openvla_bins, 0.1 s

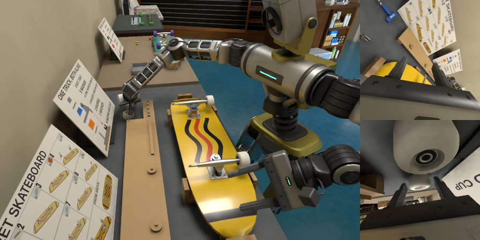R -284 -87 1247, -28 23 93, -91 24 -34, 69. L 135 159 519, -85 35 38, -33 -94 13, 64. Base. Camera 645, -1 -83 -56

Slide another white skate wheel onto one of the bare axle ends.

127 129 130 128 128 128 161 128 128 128 128 128 128 149 128 128 128
